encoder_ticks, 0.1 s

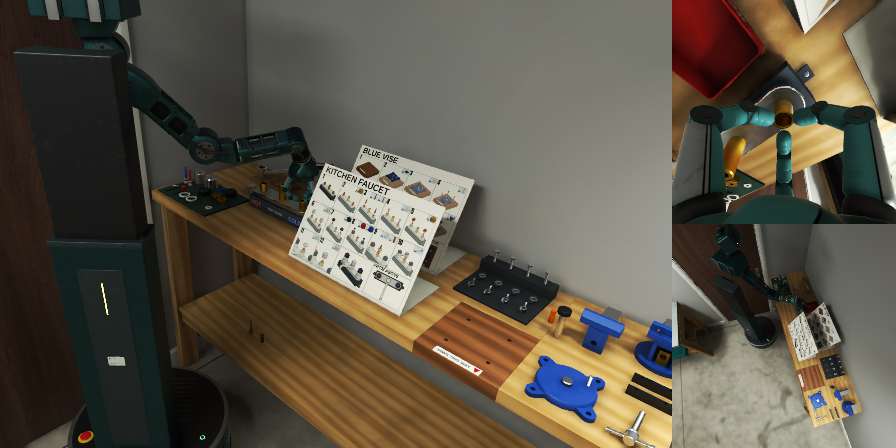R joints 77 36 63 32 -74 126, 256 -511 88, 0 0 -100, -91 42 0, 24, tips 0 -21 136, 17 10 137, -17 10 137. Torso joints 833. Base. Camera -1285 -526 791, 89 -6 -45, -4 -100 5
2923,2457,2768,2409,1201,3482,24,0,-21,136,17,10,137,-17,10,137,833,0,0,2048

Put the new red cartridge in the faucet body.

2923,2457,2768,2409,1201,3482,27,0,-22,136,19,11,137,-19,10,137,833,0,0,2048
